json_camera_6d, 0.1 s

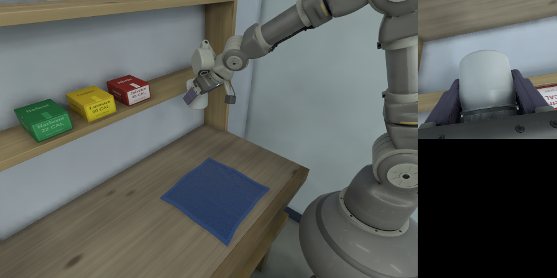R -43 -145 800, -52 35 78, -65 43 -62, 68. Camera 703, 2 -82 -58
{"arm": {"position": [-0.043, -0.145, 0.800], "rotation": [0.554, 0.833, -0.005, -0.652, 0.430, -0.624], "gripper": 0.068}}

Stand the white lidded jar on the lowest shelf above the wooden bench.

{"arm": {"position": [-0.083, -0.198, 0.810], "rotation": [0.551, 0.835, -0.003, -0.650, 0.427, -0.629], "gripper": 0.064}}
